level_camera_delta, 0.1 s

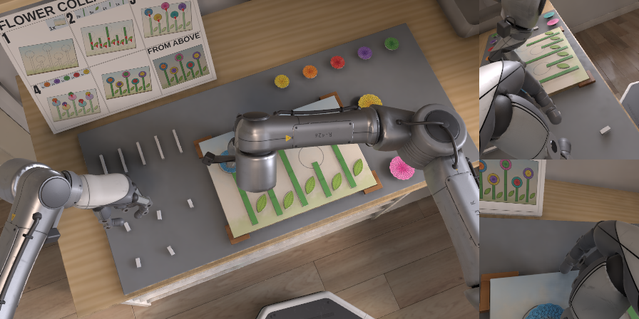R -19 1044 384, -28 96 6, 22 1 97, 40, tips 13 12 129, 16 89 131, 7 47 80, -11 44 71. L -220 940 187, 12 96 -26, -91 0 -41, 9, tips 17 -33 122, 18 -69 124, 7 -47 80, -11 -43 71. Base. Camera 1089, 0 95 31, 100 0 0

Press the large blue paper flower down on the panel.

R509485504501500500499t500500501i500500500m500500500r500500500 L500500501500500500501t500499500i500500500m500499500r500500500 B500500500
